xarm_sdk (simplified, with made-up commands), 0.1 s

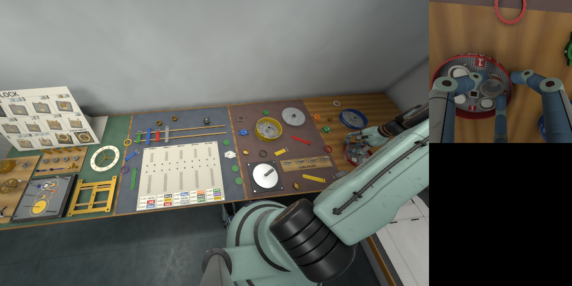R 286 -549 838, 5 3 -100, 89 -45 3, 39, tips 0 -29 146, 22 13 145, -24 15 146. Base. Head -6 63. Camera 36 204 1510, 45 -5 -89, -11 -99 0
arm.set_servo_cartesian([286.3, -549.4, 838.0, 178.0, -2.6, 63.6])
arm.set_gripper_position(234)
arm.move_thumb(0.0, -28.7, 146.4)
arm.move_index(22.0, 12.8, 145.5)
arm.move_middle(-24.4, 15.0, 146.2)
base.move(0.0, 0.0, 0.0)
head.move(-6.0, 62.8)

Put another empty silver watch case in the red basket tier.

arm.set_servo_cartesian([285.7, -550.0, 830.0, 176.7, -4.7, 64.2])
arm.set_gripper_position(147)
arm.move_thumb(0.0, -26.0, 145.8)
arm.move_index(22.2, 13.0, 145.4)
arm.move_middle(-22.2, 11.2, 145.1)
base.move(0.0, 0.1, 0.0)
